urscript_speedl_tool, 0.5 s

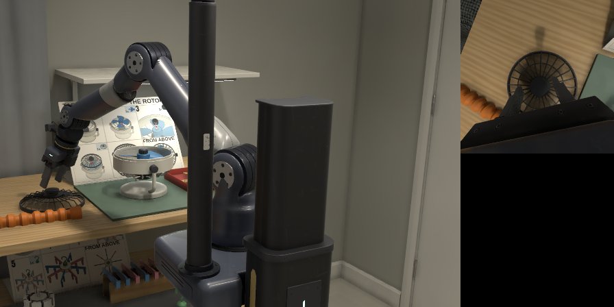R -524 500 1654, -39 91 15, 35 0 94, 60. Base. Camera 1416, 1 24 97, 100 -3 0

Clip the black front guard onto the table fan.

speedl(in_tool([-0.019, -0.001, 0.044, 0.00, 0.00, -0.01]), a=5)
rq_move(115)
set_base([0.000, 0.000, 0.000])
